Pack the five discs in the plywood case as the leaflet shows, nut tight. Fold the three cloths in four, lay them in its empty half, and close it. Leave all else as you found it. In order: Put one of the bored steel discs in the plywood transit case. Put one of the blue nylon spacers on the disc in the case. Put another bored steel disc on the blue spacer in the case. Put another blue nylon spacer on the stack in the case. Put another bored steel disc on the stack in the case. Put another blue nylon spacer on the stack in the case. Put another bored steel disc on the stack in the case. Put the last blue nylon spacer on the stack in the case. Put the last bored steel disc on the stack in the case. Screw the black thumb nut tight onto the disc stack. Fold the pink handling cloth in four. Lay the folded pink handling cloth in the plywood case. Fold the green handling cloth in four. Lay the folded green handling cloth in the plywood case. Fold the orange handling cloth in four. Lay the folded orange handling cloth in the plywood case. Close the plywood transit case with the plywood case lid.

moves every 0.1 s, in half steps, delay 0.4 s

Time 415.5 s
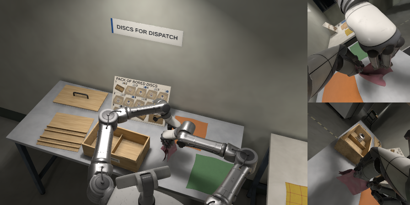C543 R531841522505599511407500537000t517539635i524554635m507555637r489551632e620784453 L541842540496599488407500537000t518452634i528442637m506440632r489446631e448777511

Rt504533486 Lt503473487
Rt504533486 Lt503473487
Rt504533486 Lt503473487
Rt504533486 Lt503473487
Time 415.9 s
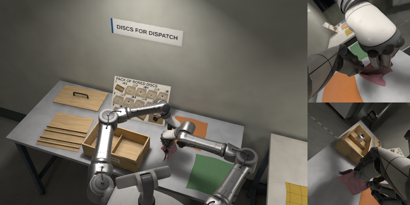C543 R531841522505599511407500537000t517539635i524554635m507555637r489551632e620784453 L541842540496599488407500537000t518452634i528442637m506440632r489446631e448777511

Rt504533486 Lt503473487
Rt504533486 Lt503473487
Rt504533486 Lt503473487
Rt504533486 Lt503473487
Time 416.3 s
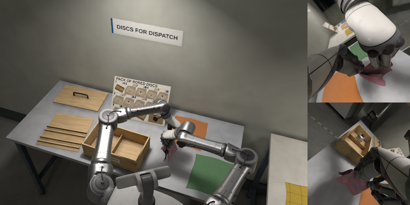C543 R531841522505599511407500537000t517539635i524554635m507555637r489551632e620784453 L541842540496599488407500537000t518452634i528442637m506440632r489446631e448777511

Rt504533486 Lt503473487
Rt504533486 Lt503473487
Rt504533486 Lt503473487
Rt504533486 Lt503473487
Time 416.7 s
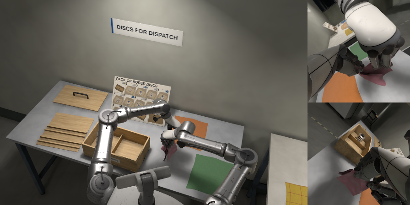C543 R531841522505599511407500537000t517539635i524554635m507555637r489551632e620784453 L541842540496599488407500537000t518452634i528442637m506440632r489446631e448777511

Rt504533486 Lt503473487
Rt504533486 Lt503473487
Rt504533486 Lt503473487
Rt504533486 Lt503473487
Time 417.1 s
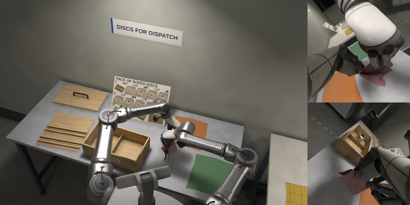C543 R531841522505599511407500537000t517539635i524554635m507555637r489551632e620784453 L541842540496599488407500537000t518452634i528442637m506440632r489446631e448777511

Rt504533486 Lt503473487
Rt504533486 Lt503473487
Rt504533486 Lt503473487
Rt504533486 Lt503473487
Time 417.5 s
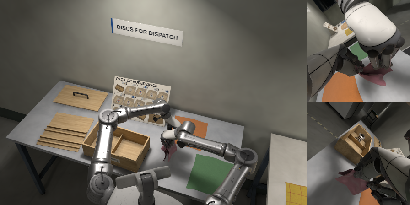C543 R531841522505599511407500537000t517539635i524554635m507555637r489551632e620784453 L541842540496599488407500537000t518452634i528442637m506440632r489446631e448777511

Rt504533486 Lt503473487
Rt504533486 Lt503473487
Rt504533486 Lt503473487
Rt504533486 Lt503473487
